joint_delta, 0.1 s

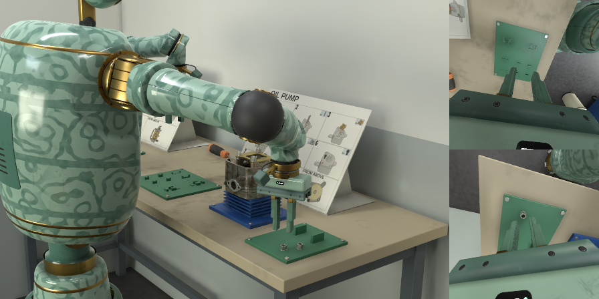R joints 83 82 -98 124 -130 85 -7, 352 -377 67, 1 0 -100, -45 89 0, 22. L joints 94 41 -80 123 133 -122 34, 394 149 212, 0 1 -100, -100 0 0, 30. Torso joints 315. Base. Camera -551 -1404 606, 57 78 -26, 81 -58 1

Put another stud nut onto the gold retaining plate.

R494497498496498492506500 B500500500
